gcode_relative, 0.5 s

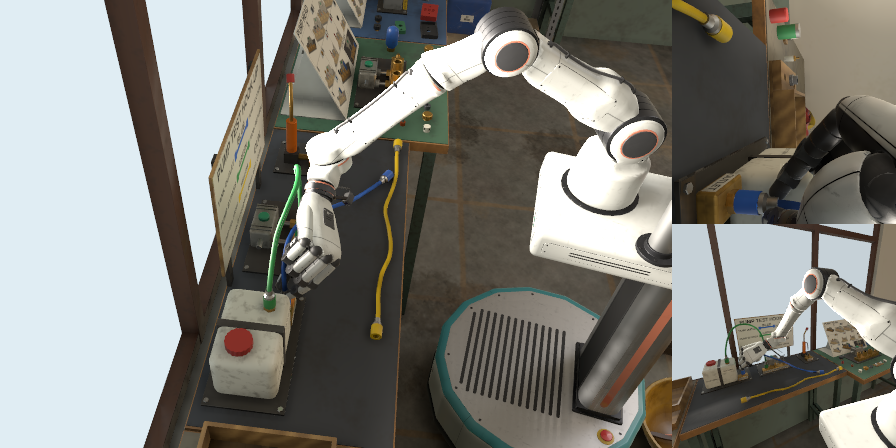R 651 447 89, 45 59 -67, -71 69 14, 0, tips 21 51 176, 25 81 179, 9 64 89, -15 61 80, -31 60 72. Camera 352 1202 1115, 18 -67 -72, -95 -30 4

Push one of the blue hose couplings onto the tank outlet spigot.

G91 G1 X2.5 Y-1.9 Z1.7 A0.1 B-0.4 C0.0 S20.0
M100 (thumb) -2.9 -41.8 11.5
M100 (index) -6.5 45.9 13.0
M100 (middle) -0.8 -1.9 16.5
M100 (ring) 0.5 -4.7 16.1
M100 (little) 0.2 -3.2 9.4
